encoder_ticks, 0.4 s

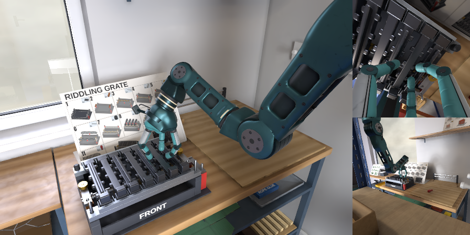R joints -29 16 95 41 -98 109, 401 265 126, 4 4 -100, 34 -94 -3, 38, tips 0 -37 152, 17 10 150, -21 12 151. Torso joints 774. Base. Camera -205 324 562, 87 -15 -46, -18 -98 -1
1713,2232,3134,2512,937,3292,38,0,-37,152,17,10,150,-21,12,151,774,0,0,2048

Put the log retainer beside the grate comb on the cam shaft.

1817,2272,3154,2570,925,3356,28,0,-24,151,14,8,150,-14,8,150,774,0,0,2048
